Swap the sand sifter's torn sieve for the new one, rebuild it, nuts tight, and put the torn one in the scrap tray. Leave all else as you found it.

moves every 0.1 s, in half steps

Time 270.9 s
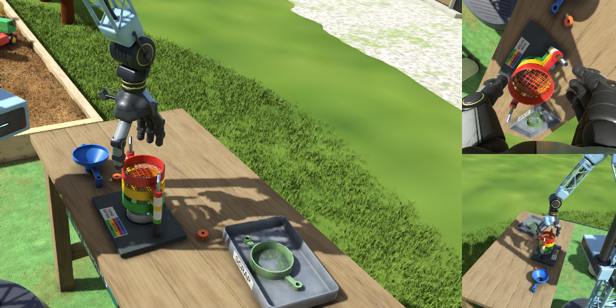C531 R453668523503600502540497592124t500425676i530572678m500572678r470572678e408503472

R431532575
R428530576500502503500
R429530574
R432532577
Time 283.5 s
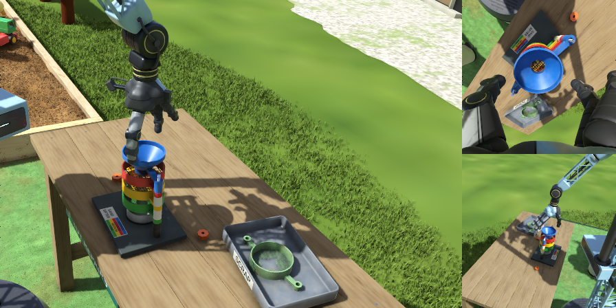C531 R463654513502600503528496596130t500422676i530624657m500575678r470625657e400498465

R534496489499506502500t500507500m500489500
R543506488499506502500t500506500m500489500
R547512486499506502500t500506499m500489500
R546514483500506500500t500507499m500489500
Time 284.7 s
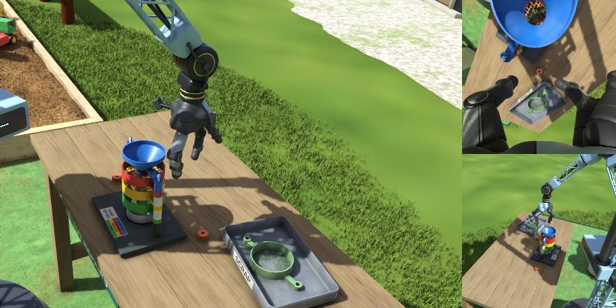C531 R492662504500600501541499591071t500447676i530624657m500542678r470625657e418512462

R533522490498506499500t500511500
R531524489500506500500t500502500i500499501m500495499r500499501
R527528491500506500500t500507499i500496504m500486497r500496503
R527528491498506499500t500502500i500501500m500501500r500500499
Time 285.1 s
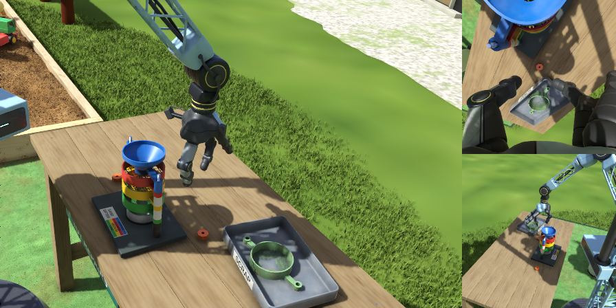C531 R498668502500600501545500589056t500454676i530623658m500533677r470622659e424518462

R523532493498504499500t500504500i500501499m500504501r500501499
R522532492500502500500
R517536491i500501499
R518538494
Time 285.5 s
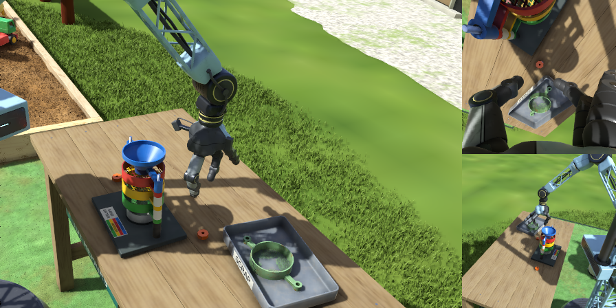C531 R503675501499600500547500588059t500457676i530621660m500540678r470625657e430524462

R514542498i500503497
R512542497i500504497
R508544496
R505546497i500503497
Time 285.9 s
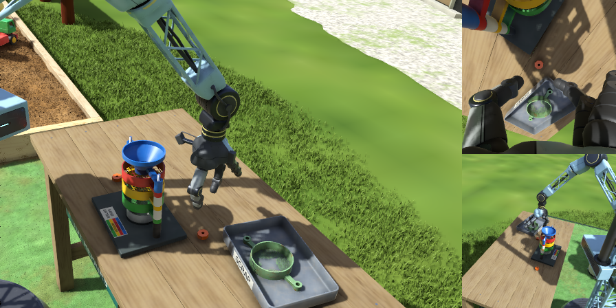C531 R505685500499600500547500588059t500457676i530624657m500540678r470625657e435530462

R504550498i500501499
R503552500
R501552498
R500552500
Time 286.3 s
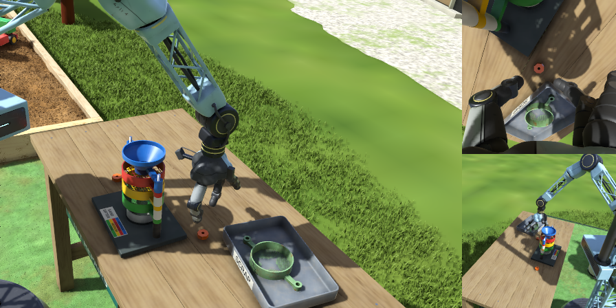C531 R506696500499600500547500588059t500457676i530625657m500540678r470625657e440537464

R500550500e520534503
R498550499e520534503
R498548499e519532505
R497544500
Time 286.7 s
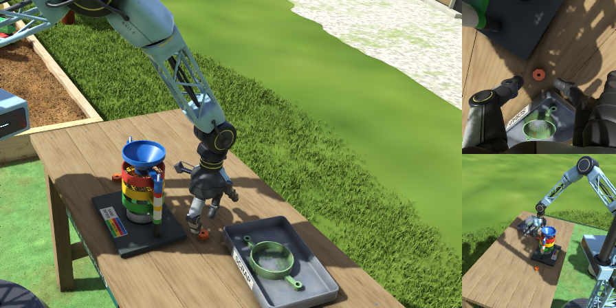C531 R506706500499600500547500588059t500457676i530625657m500540678r470625657e445545465

R500532500
R500514500
hold
hold
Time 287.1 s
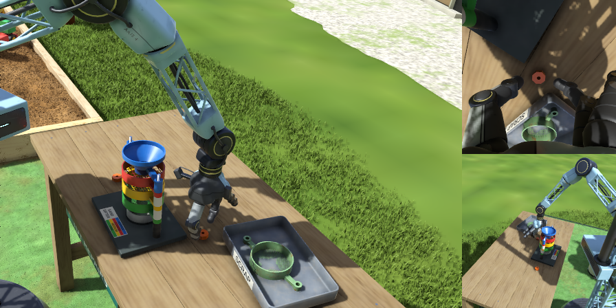C531 R506710500500600500547500588059t500457676i530625657m500540678r470625657e447547465

hold
hold
R500506500t500504500m500496500
R500512500500502500500t500505500m500495500
R500516500t500505500m500495500
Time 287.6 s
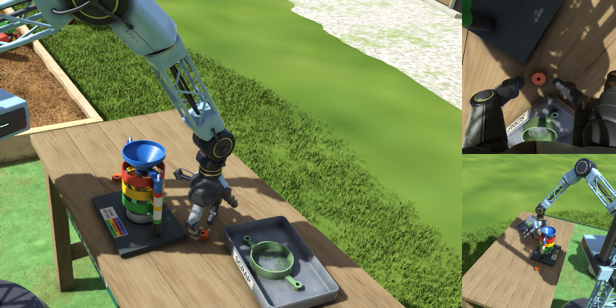C531 R506711500500600500547500588055t500459676i530625657m500538678r470625657e447548466

R500514500t500505500m500494500
R501514498t500505500m500494500
R501516498t500506500m500494500
R500516500t500509500m500493500
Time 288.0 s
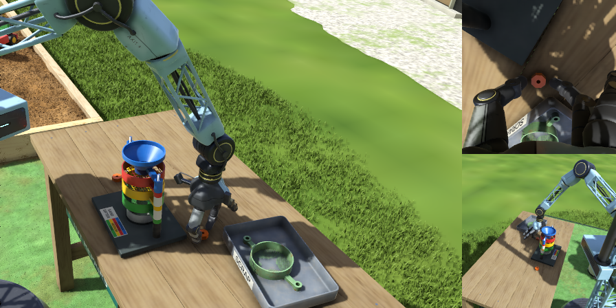C531 R506715500499600500547500588041t500466676i530625657m500530678r470625657e448551466

R500514500t500511500
Rt500510500m500494500
R498502499t500505500m500495500
Rt500504500m500495500
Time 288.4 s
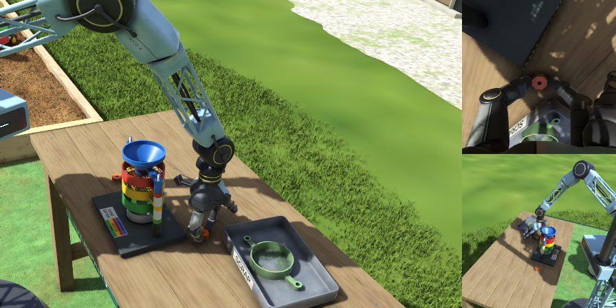C531 R506716500500600500547500588027t500474676i530625657m500525679r470625657e449552466

Rt500504499i500499501m500493498r500499501
Rt500511496i500494505m500483494r500494505
Rt500518493i500493506m500473489r500493506
Rt500519492i500493506m500473488r500493506
R500492500t500519493i500492506m500472488r500492506
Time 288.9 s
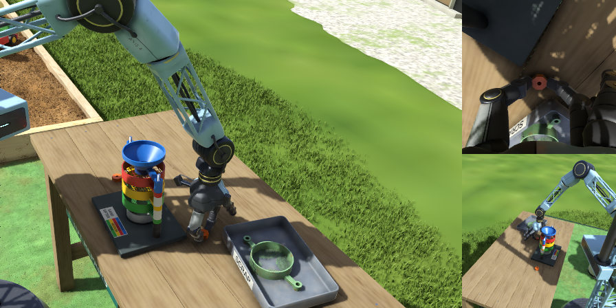C531 R506716500500600500547500588023t500476675i530618663m500523678r470618663e449552467

R498478499i500492506r500492506
R498450499i500492506r500492506
R500424500i500492505r500492505
R497406500i500492505r500492505
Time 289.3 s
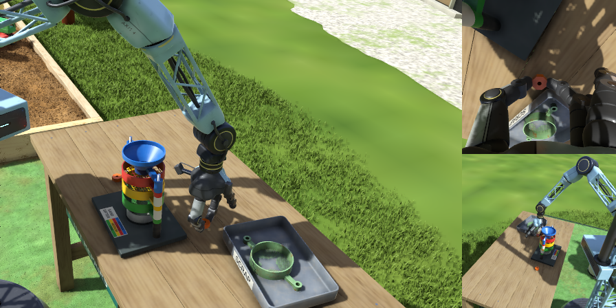C531 R506704500500600500547500588023t500476675i530608670m500523678r470608670e445545465

R491402498
R484400495i500493504r500493504
R473402492
R461406488
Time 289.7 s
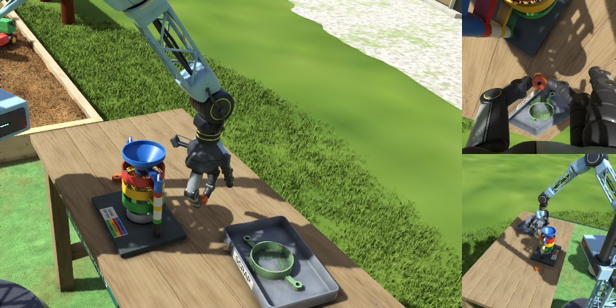C531 R502683499500600500547500588023t500476675i530601674m500523678r470601674e434529462

R452412483i500496502r500497501
R442420480
R433428478499498502500r500498501
R428436479i500498501r500496501
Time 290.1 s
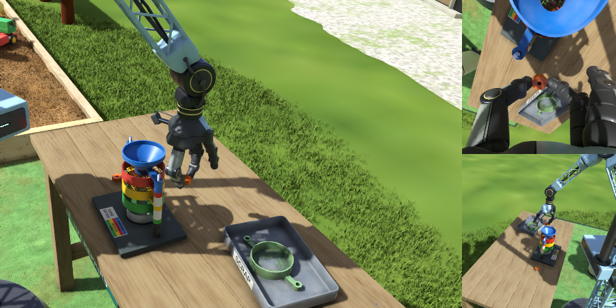C531 R489666494501600500546500589023t500476675i530598675m500523678r470598675e419514459

R430446479500498503500
R444462481500498503500
R460476486
R479488494
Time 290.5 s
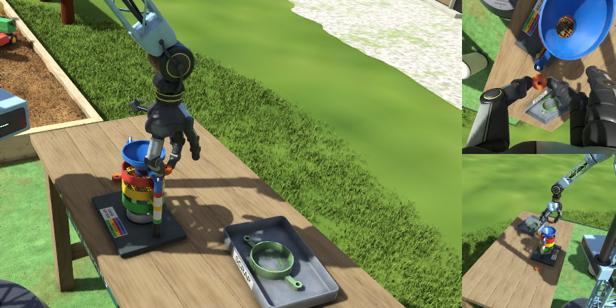C531 R478658491500600500546500589023t500476675i530597676m500523678r470594676e407504457

hold
hold
hold
hold
hold
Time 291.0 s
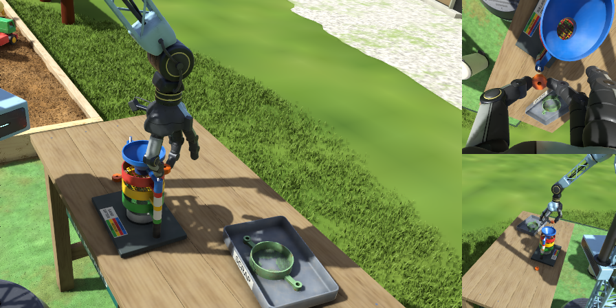C531 R478658491500600500546500589023t500476675i530597676m500523678r470594676e407504457

hold
R485506506
R473510512
R477512510
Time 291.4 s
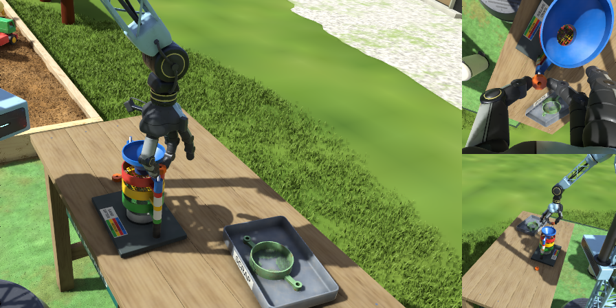C531 R474660492500600500546500589023t500476675i530597676m500523678r470594676e406503458

R492512504
R500512500
R500510500
R500508500
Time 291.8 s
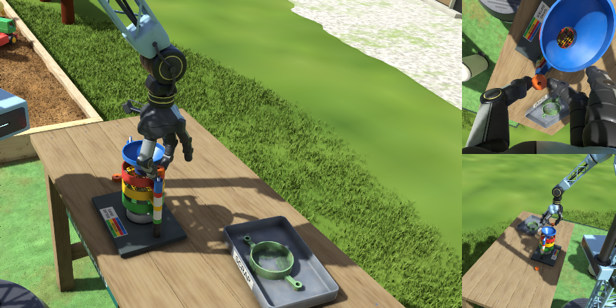C531 R474661493500600500546500589023t500476675i530597676m500523677r470594676e407504459

hold
hold
hold
R501496498
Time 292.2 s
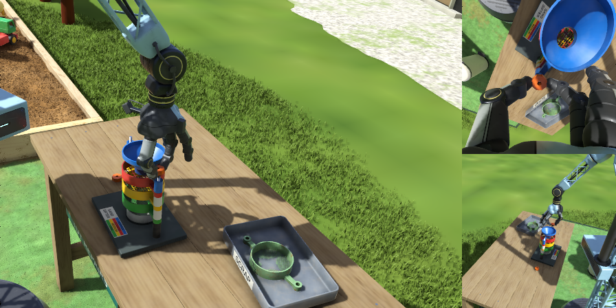C531 R474661493500600500546500589023t500476675i530597676m500523677r470594676e407504459

R501486498
R500486500
hold
hold
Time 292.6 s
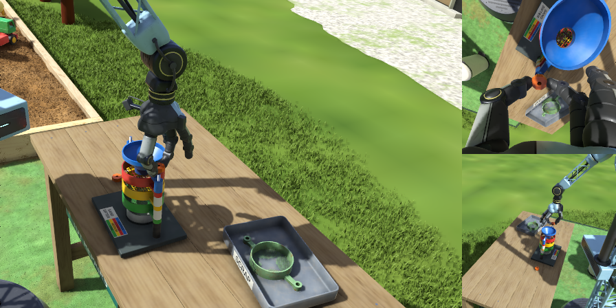C531 R474659493500600500546500589023t500476675i530597676m500523678r470594676e405503459

hold
hold
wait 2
R515496491501502498500
R525492484
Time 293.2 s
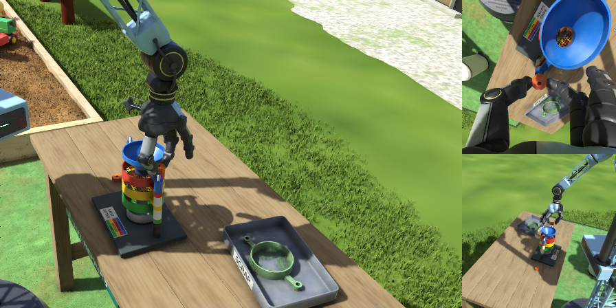C531 R474659493500600500546500589023t500476675i530597676m500523678r470594676e406503458

R518492486
R507496495
hold
hold
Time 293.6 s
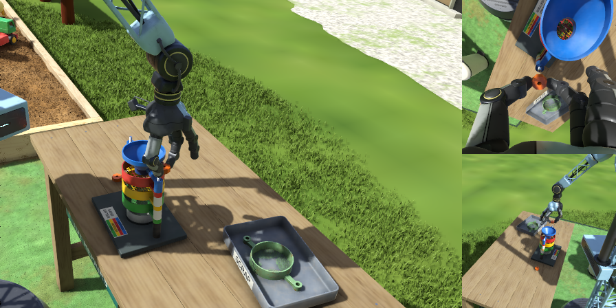C531 R477658491500600500546500589023t500476675i530597676m500523678r470594676e406503457

hold
hold
hold
R487508507
R475514513
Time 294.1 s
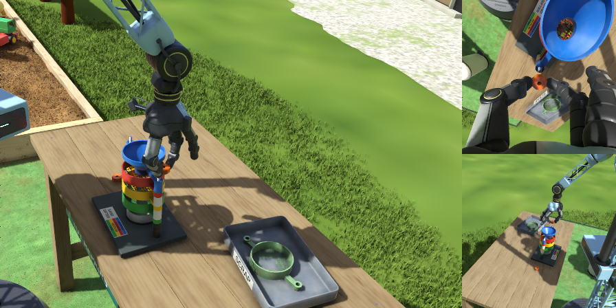C531 R477658491500600500547500589023t500476675i530597676m500523678r470594676e406503457

R481514511
R493512505
R500512500
R500510500
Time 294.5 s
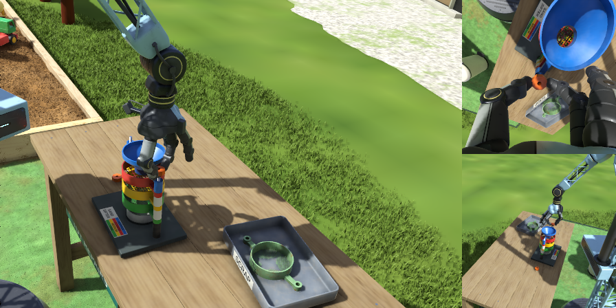C531 R474661492500600500546500589023t500476675i530597676m500523678r470594676e407504458

R498506499
hold
hold
R500500500
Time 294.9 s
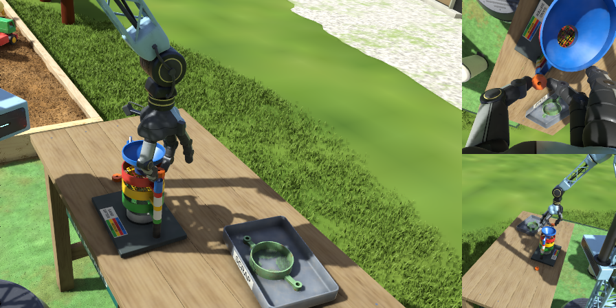C531 R474662492500600500546500589023t500476675i530597676m500523678r470594676e407504458

hold
R500508500t500516494i500499500m500475490
R500514500500506500500t500515495m500477491
R500510500500542500500t500514495i500499500
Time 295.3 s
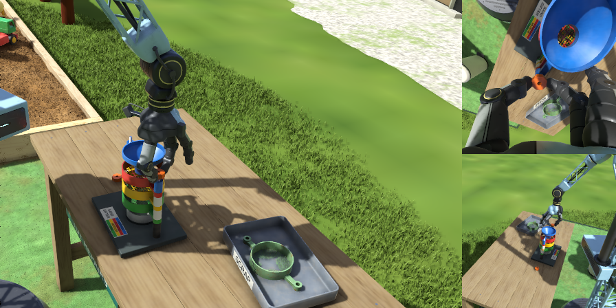C531 R474664492500600500548500588023t500476675i530596676m500523678r470594676e408505459

R499502502500584500500i500499500m500478492
R497500500500604500500m500479492
R499500502500606500500t500513496m500480493
R499498502500606500500
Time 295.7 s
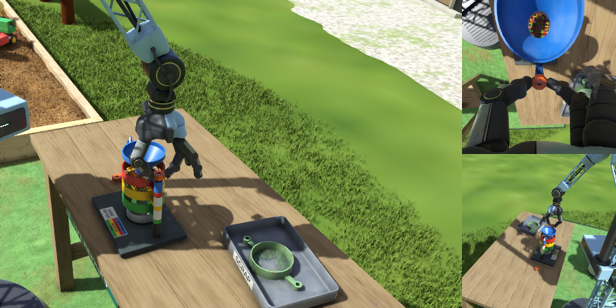C531 R474664492500600500593500537024t500476675i530595676m500523678r470594676e407503468

R499498502500604500500t500512496m500482493
R499500502500604500500t500505498m500492497
R500500500500604500500t500500499m500499500
R500498500500572500500t500499500m500501500
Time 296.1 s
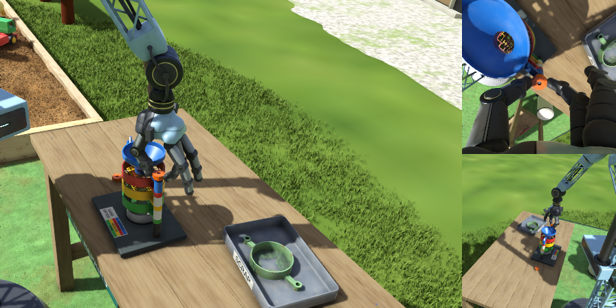C531 R474664492500600500592500460025t500475676i530595676m500524678r470594676e406502478

R500498500500520500500
R498500499498466499500t500499500
R500504500498422499500t500498500i500502499m500501500r500502499e508504463
R500504500499400502500t500494500i500507497m500504500r500507497
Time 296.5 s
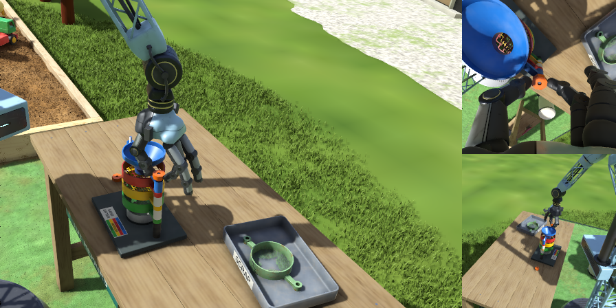C531 R474664493501600500597499476029t500474676i530595676m500526678r470595676e406502476

R501502498499394502500i500518490m500505500r500518490
R500502500500394500500i500520488r500520489
R497502500502396501500i500518488m500502500r500516490
R498500499502396501500t500503500i500515488m500496500r500516488
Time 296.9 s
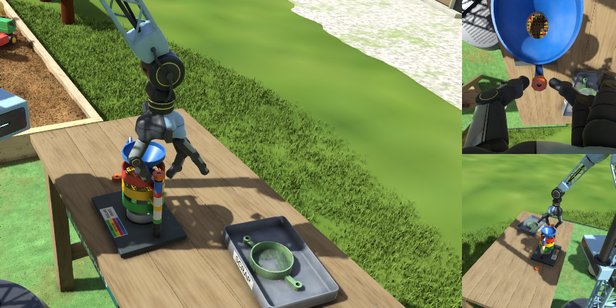C531 R474665493500600500585500552039t500468676i530615665m500530678r470614665e408504465

R501500498500396500500t500505500i500510492m500495500
R500500500500410500500m500495500
R500500500500460500500t500505500m500495500
R501500498500514500500t500501500m500498500
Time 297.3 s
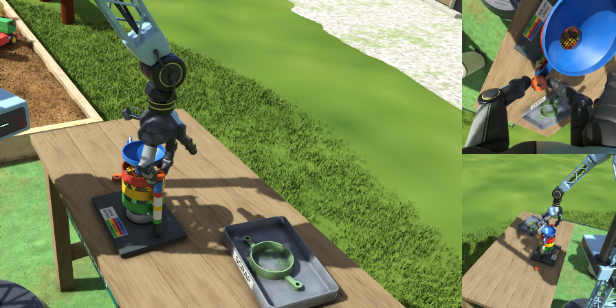C531 R474665492500600500542500591029t500473676i530625657m500525678r470625657e409506457

R499500502500562500500t500505498i500497503m500490497r500497503
R500500500500594500500t500512496i500493506m500481493r500493506
R500498500500606500500t500518493i500493506m500471488
R498498499500606500500i500492506r500492506
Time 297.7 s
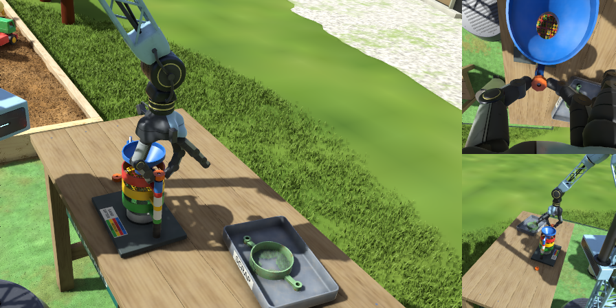C531 R474665493500600500586500551024t500475675i530619661m500523678r470619661e409504466

R498498499500604500500t500518493i500492506m500472488r500492506
R498496499500604500500t500514495i500495504m500477491r500494504
R498496499500606500500t500505498i500501500m500491497r500501500
R498496499500602500500t500499500i500505496m500500501r500505496
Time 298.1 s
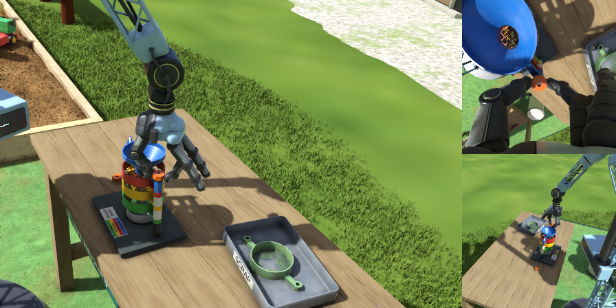C531 R474665492500600500597500475024t500475675i530614666m500523678r470613666e407503475

R498496499498560499500m500501500
R498498499498508499500t500499500r500502498
R498500499500456500500t500499500m500500499r500505496
R500500500500416500500t500497500m500501499r500507494
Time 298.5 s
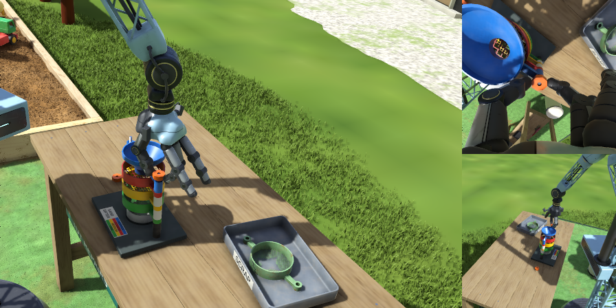C531 R474665492500600500592500462028t500474675i530618662m500525678r470614666e407502477

R500500500500396500500t500496500m500503499r500505496
R500500500500394500500r500505496
R500500500499396502500m500503500r500505496
R498500499499396502500i500502499r500505496
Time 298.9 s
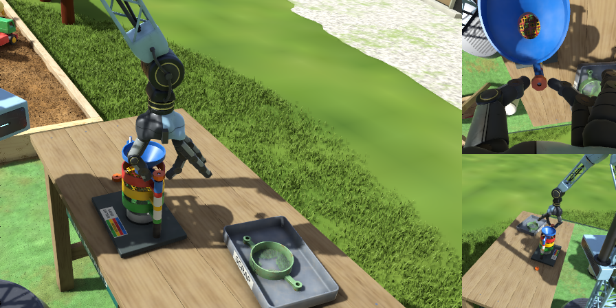C531 R474665492500600500592500538035t500470675i530618662m500528677r470619662e408503468

R500500500500394500500t500503501i500506495m500498501r500506495
R501500498502396501500m500496501
R501500498502420501500t500504500m500496500
R500500500500470500500t500505500m500495500
